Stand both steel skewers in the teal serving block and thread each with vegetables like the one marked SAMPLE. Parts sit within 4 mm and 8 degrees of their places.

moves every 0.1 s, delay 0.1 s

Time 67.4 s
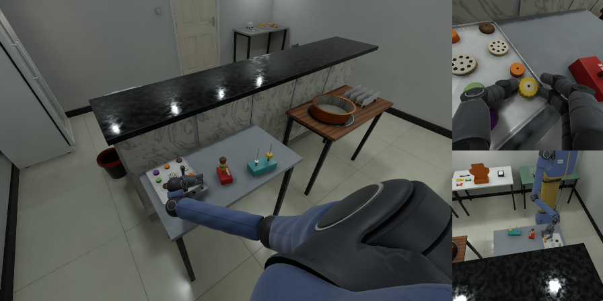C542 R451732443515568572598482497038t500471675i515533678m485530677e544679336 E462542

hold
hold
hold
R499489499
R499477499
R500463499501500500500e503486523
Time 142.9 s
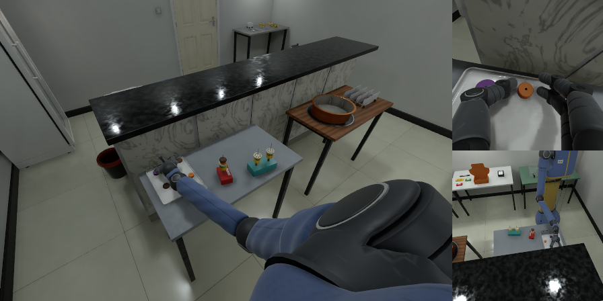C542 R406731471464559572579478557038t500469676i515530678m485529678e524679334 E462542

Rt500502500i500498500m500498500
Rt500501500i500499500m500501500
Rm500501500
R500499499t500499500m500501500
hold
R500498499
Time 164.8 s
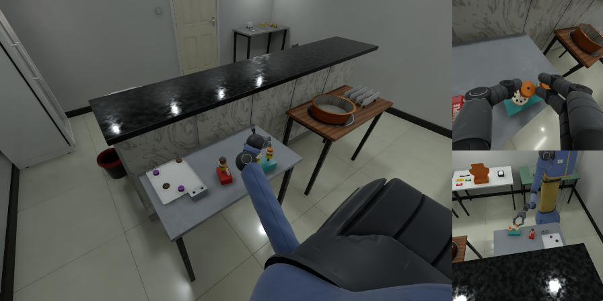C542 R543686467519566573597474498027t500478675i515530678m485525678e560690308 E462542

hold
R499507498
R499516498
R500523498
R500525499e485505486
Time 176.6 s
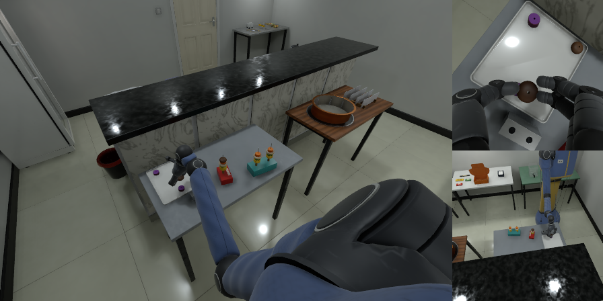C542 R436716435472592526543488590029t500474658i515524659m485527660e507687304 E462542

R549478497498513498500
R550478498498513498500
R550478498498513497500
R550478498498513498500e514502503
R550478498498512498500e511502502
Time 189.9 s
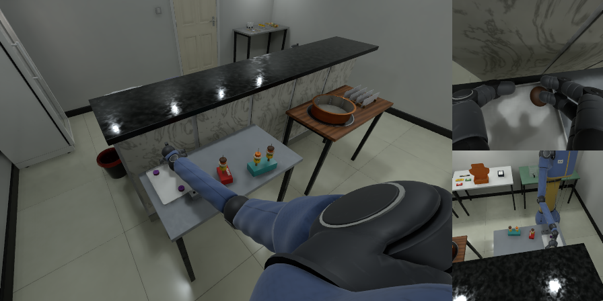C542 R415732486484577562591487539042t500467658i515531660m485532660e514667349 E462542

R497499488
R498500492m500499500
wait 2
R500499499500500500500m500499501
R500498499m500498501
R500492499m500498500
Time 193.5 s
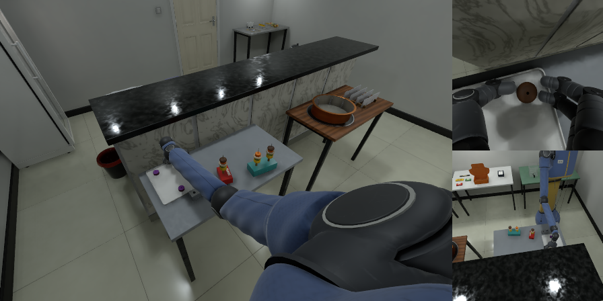C542 R421736484500591543595486529041t500468659i515531660m485531660e503659354 E462542

R500499498
hold
hold
hold
Rt500508500i500491500m500492500
Rt500512500i500488500m500488500
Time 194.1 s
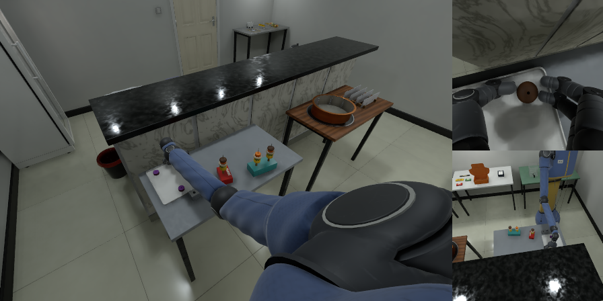C542 R421736484500591543595486529040t500469659i515531660m485530660e502659354 E462542

Ri500489500m500489500
Rt500498499i500502499m500500499
Rt500498497i500505499m500499497
hold
Rt500503499i500498499m500496499
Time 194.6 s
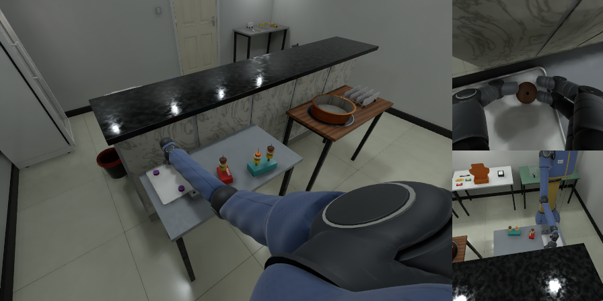C542 R421737484500591542595486529030t500473658i515525660m485526659e502659354 E462542

hold
hold
Rt500504499i500498500m500496499
Rm500495499
R500495499
R500490499i500499500e501496505
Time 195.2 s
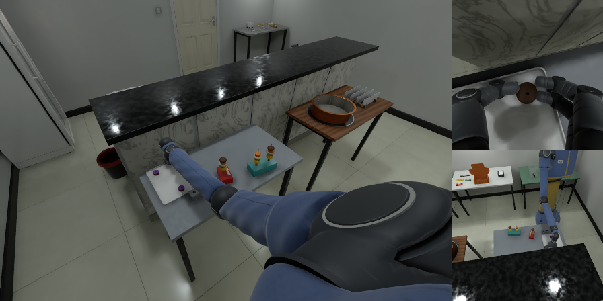C542 R421736484500591543595486529027t500474658i515522659m485526660e502659354 E462542

R503481499t500504499m500495499
R508471499i500499500m500497499
R518468498500501500500
R531471498499502500500i500498500m500498500
R540474497499503500500t500502500i500498500m500498500
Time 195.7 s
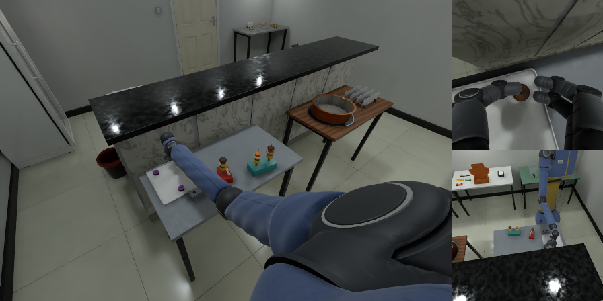C542 R426726484500590543595486528020t500478657i515521659m485521659e508662354 E462542

R536479498t500498501i500501501m500501501
R518490498t500501500i500500501m500500501
Rt500499501i500501501m500501501
Rt500502500i500499500m500499500
Rt500503499i500497499m500497499
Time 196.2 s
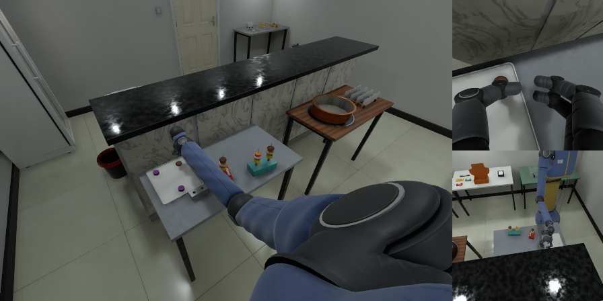C542 R438718483501591542596487526019t500478658i515520660m485520660e517666351 E462542

Rt500498500i500502500m500502500
Rt500488501i500511500m500511500
hold
hold
hold
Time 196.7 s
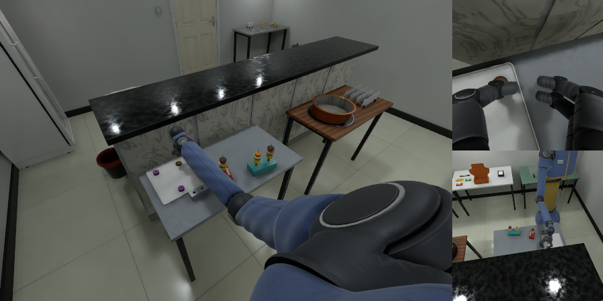C542 R439718483501591542596487526034t500471659i515527660m485527660e517666351 E462542

hold
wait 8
R499498498
hold
hold
R492502498
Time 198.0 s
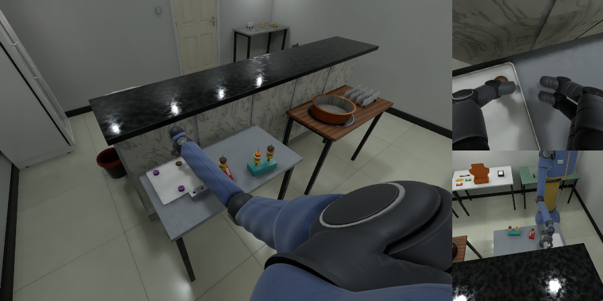C542 R438718483501591542596487526040t500468659i515530660m485530660e517666351 E462542

R482508497500499500500
R471514496501498500500
R466517495501498500500
R472514495
R483508497501499500500
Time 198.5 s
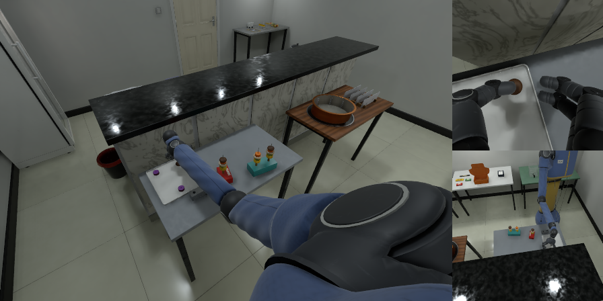C542 R427725482501591542595486528040t500468659i515530660m485530660e509663352 E462542

R492502497
hold
R500497499
hold
hold
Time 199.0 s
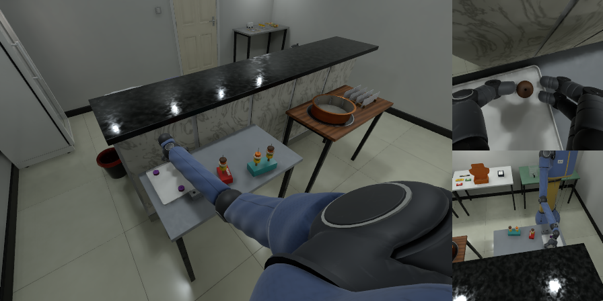C542 R422727482500590543595486529040t500468659i515530660m485530660e506662353 E462542

hold
hold
R500504498
R500510497
R500515497
R500516498
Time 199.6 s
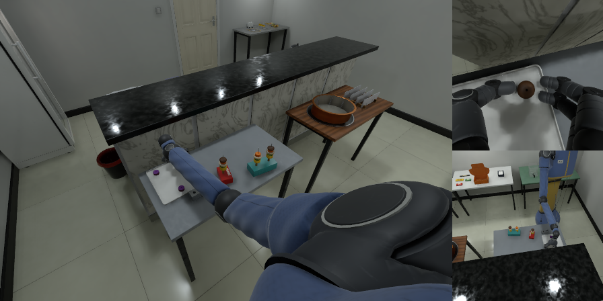C542 R422730481500590543595486529040t500468659i515530660m485530660e505662352 E462542

R500513498
R500508498
hold
hold
hold
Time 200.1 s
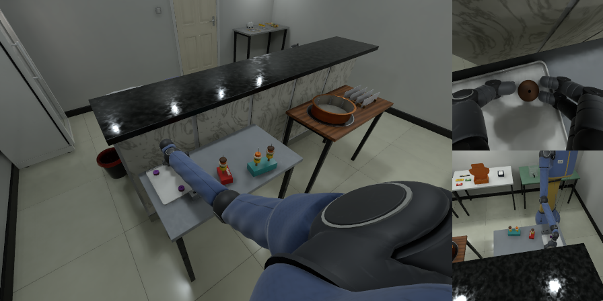C542 R422736481500590543595486529040t500468658i515530660m485530660e504662352 E462542

R500499499
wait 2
Rt500510500i500492500m500492500
Rt500512500i500489500m500488500
Rt500507500i500493500m500493500
Rt500499499i500503500m500500499
Rt500501497i500504499m500498497
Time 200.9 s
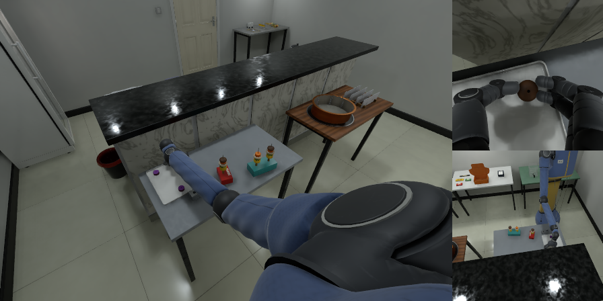C542 R422736481500590543595486529028t500474660i515522660m485527661e504662352 E462542

Ri500502499
Rt500504499i500498499m500496499
hold
hold
R501492499m500495499
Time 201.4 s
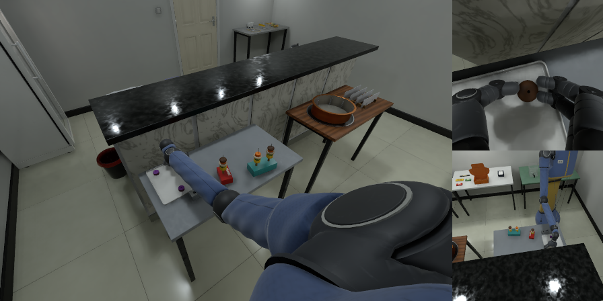C542 R422737481500590543595486529029t500474658i515524659m485527660e504662352 E462542

R502484499
R507474499i500499500e508500504
R516468498e515503504
R530468499499501500500
R541470499
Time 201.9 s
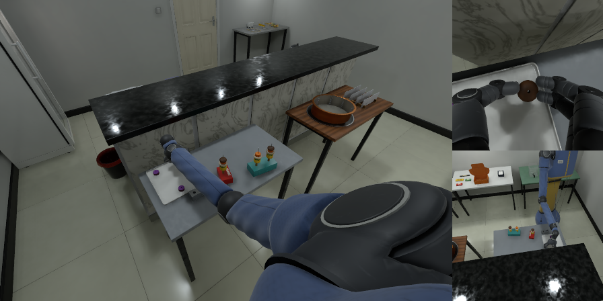C542 R426727481500590543595486529028t500474659i515523659m485527660e510664351 E462542

R548472498499502500500
R549473498
R549473499499502499500
R549472499499502499500
R549472498
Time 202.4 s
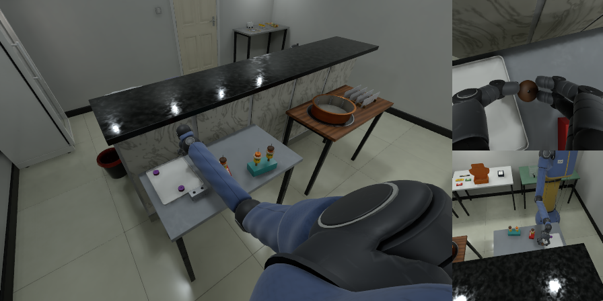C542 R451712481501591542596487526028t500474659i515522659m485527660e525671347 E462542

R550472498499502500500
R550474496
R550475495499502499500
R551477493498502499500
R552480490498502499500
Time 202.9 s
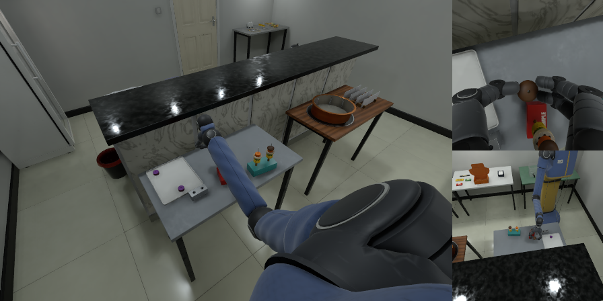C542 R478698479502592540596488524028t500474659i515522659m485527660e537675342 E462542

R552484487499502499500
R553487484499502499500
R553488483499502499500
R552488483499502499500e510508485
R552489483499502499500e507507486
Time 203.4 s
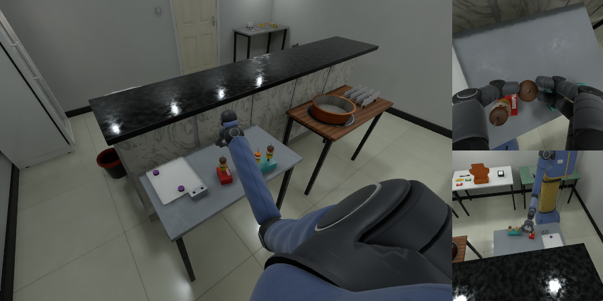C542 R507691473503592538597488522028t500474659i515522659m485527660e545680333 E462542

R552489483499502499500e508506487
R552489482499502499500e508505489
R551489483499502500500e507504491
R545490485e506502494
R538491487499501499500e506501497
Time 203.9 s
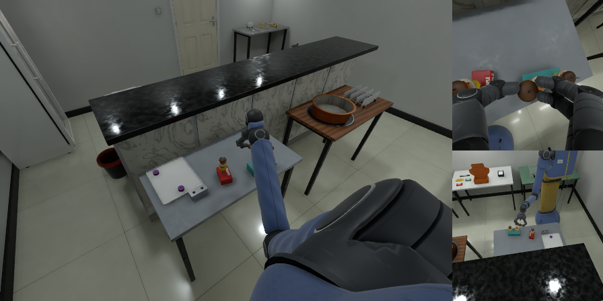C542 R536685464504593537597488519028t500474659i515522659m485527660e548685325 E462542

R527494490e506500499
R517496493499501499500m500494498e505499501
R509497496e504499502
R505497498e502499503
hold
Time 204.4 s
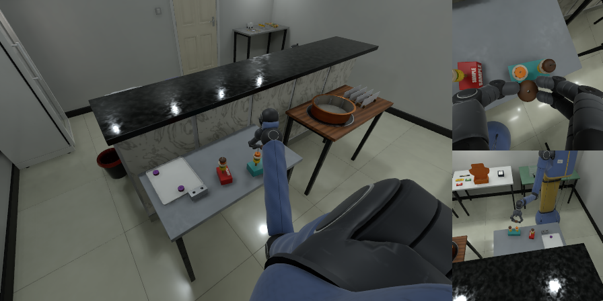C542 R549683460505593536598488518028t500474659i515522659m485527660e549686322 E462542

hold
R500498498
hold
hold
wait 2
R495501506
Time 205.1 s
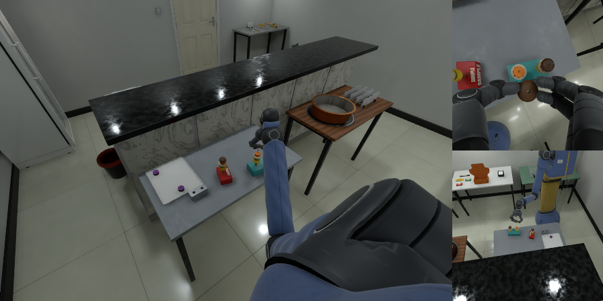C542 R550683460505593536598488518028t500474659i515522659m485527660e550685323 E462542

R490503514
R487505518
R487506517
R491506510
R496506504
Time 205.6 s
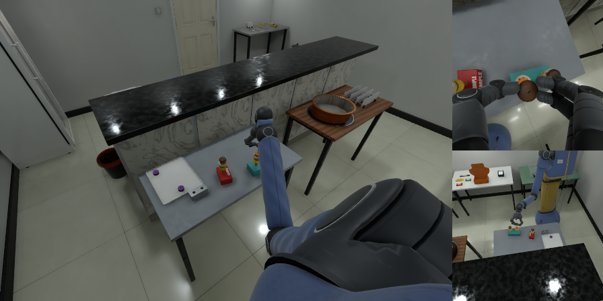C542 R544686468505594535598488518028t500474659i515522659m485527660e550683328 E462542

R499504500
R500502498
hold
hold
hold
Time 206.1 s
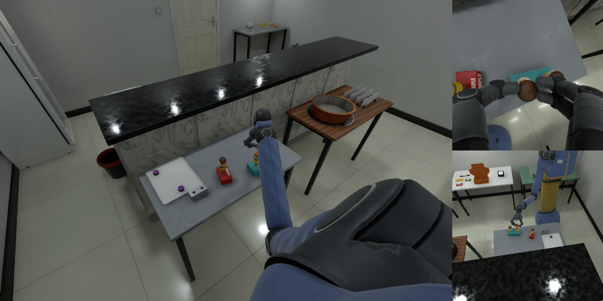C542 R544689469505593535598488518028t500474659i515522659m485527660e550683327 E462542

R500499499
R499500499
R499501499
R500501499
R500501498
R500501498
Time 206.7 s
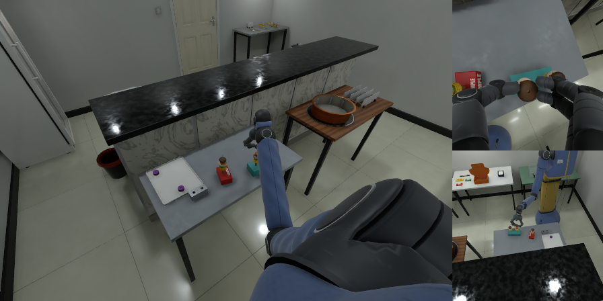C542 R543690469505593536598488518028t500474659i515522659m485527660e550683327 E462542

hold
hold
hold
R500504498
R500511498
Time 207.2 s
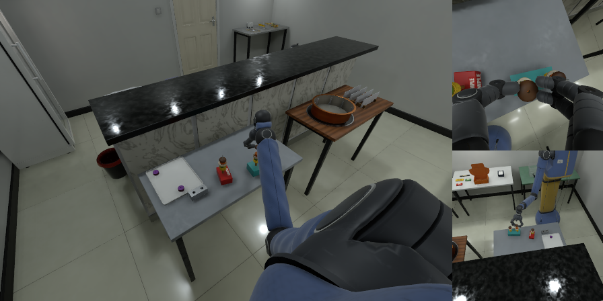C542 R543691469505593536598488518028t500474659i515522659m485527660e550684327 E462542

R500516499
R500517499
R500514498
R499508498
R499503499
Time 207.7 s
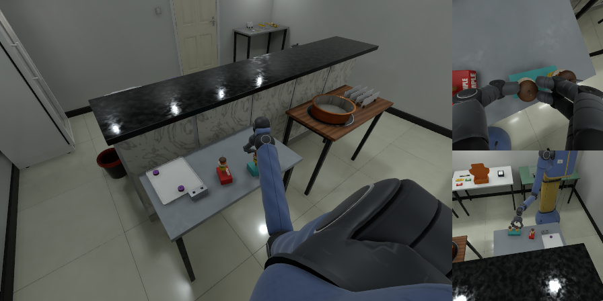C542 R544700469505593535598488518028t500474659i515522659m485527660e550685324 E462542

hold
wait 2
Rt500502499m500497499
R500499498t500501500m500499500
Rt500498500i500502500m500502500
R500497498t500497500i500503500m500503500
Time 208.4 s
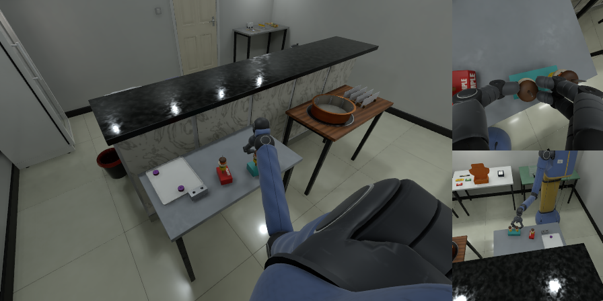C542 R543701469505593536598488518028t500474659i515522659m485527660e550685323 E462542

Rt500495500i500505500m500505500
R500497498t500494500i500507501
R501496491503500500500m500502500
R502494483506500501500i500504501
R502491472511500502500
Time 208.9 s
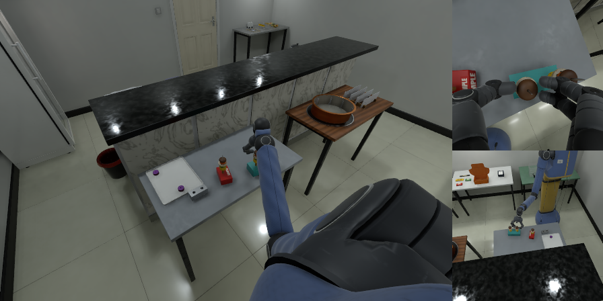C542 R544700467505593537598488518040t500468659i515529659m485532661e551686321 E462542

R503486465515500502500
R504479465517500501500
R503473470518500501500
R503473475517500502500e490508454
R502475479515500502500e486506461
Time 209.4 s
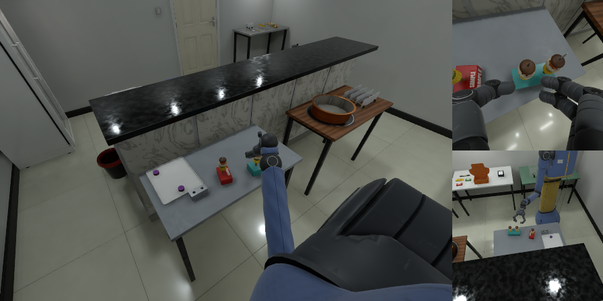C542 R545691452502580561598487515042t500467659i515531660m485532661e547694294 E462542

R502481485511500501500e485504472
R501488490507501500500e486502483
R500493495504500500500e493501492
Re499501498
Re499500501
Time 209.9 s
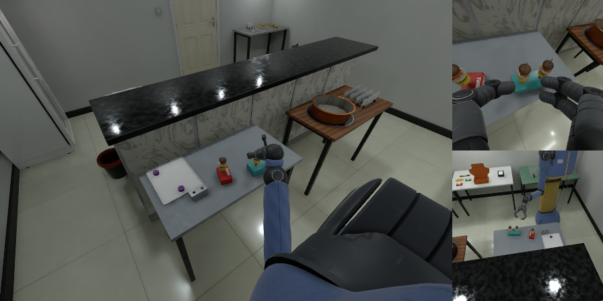C542 R546682446500568574598487512042t500467659i515531660m485532661e542696281 E462542

hold
hold
R499498498
R499498498e498500501
R498499498e498500501
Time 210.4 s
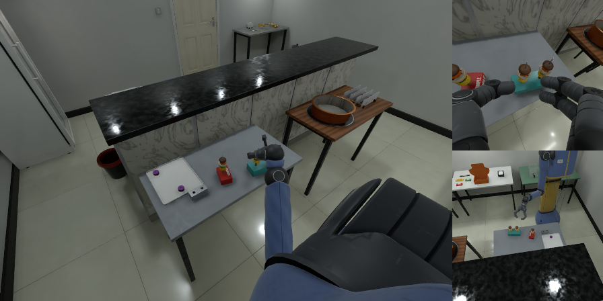C542 R546682446500567574598487512042t500467659i515531660m485532661e542696280 E462542

Re498500502
hold
R500498499
hold
hold
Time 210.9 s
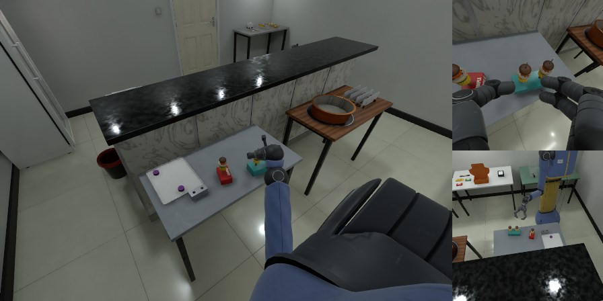C542 R546682446500567574598487512042t500467659i515531660m485532661e543696280 E462542

hold
hold
hold
hold
hold
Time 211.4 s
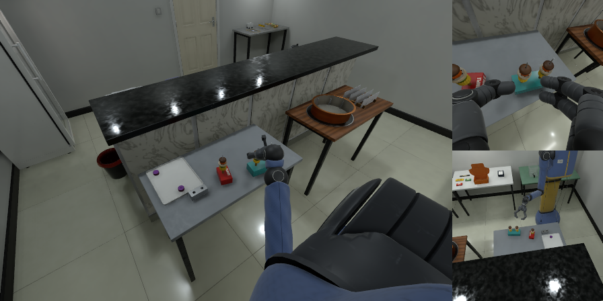C542 R546682446500567574598487512042t500467659i515531660m485532661e543696280 E462542

done
